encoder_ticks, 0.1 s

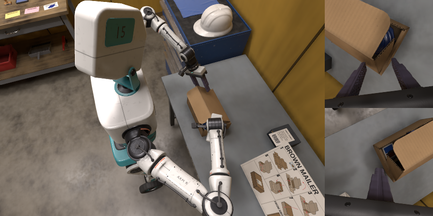R joints 100 61 -106 128 80 -64 106, 417 -179 962, 26 22 -94, 54 77 33, 0. L joints 99 46 -114 112 79 -44 101, 494 113 925, 30 -36 -88, -44 77 -46, 67. Torso joints 399. Base. Camera 89 -484 1928, 11 48 -87, 95 -32 -6
3190,2737,845,3510,2959,1320,3253,0,3173,2573,747,3321,2948,1542,3198,67,399,0,0,2048

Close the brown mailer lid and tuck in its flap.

3208,2689,854,3538,2975,1264,3230,0,3176,2568,746,3307,2980,1537,3110,66,399,0,0,2048
